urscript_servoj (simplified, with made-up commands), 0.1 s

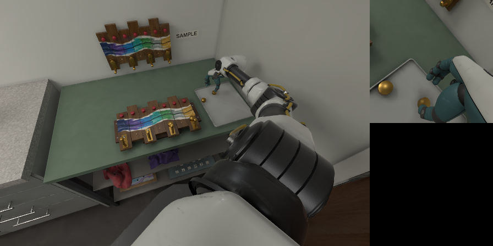R joints 8 60 61 71 -47 -19, 401 -684 63, 0 0 -100, 98 -20 0, 48, tips 15 15 124, 24 78 126, 6 78 125, -10 40 66, -22 39 59. Torso joints 441. Base. Head -48 54. Camera 40 -61 685, 40 -43 -81, -74 -67 0
servoj([0.1397, 1.0489, 1.0623, 1.2405, -0.8241, -0.3239])
rq_move(128)
set_thumb([0.015, 0.015, 0.124])
set_index([0.024, 0.078, 0.126])
set_middle([0.006, 0.078, 0.125])
set_ring([-0.010, 0.040, 0.066])
set_little([-0.022, 0.039, 0.059])
set_torso([0.441])
set_base([0.000, 0.000, 0.0000])
set_head([-0.8303, 0.9413])

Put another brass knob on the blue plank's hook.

servoj([0.1647, 1.0502, 0.9945, 1.2365, -0.8177, -0.3329])
set_little([-0.021, 0.039, 0.060])
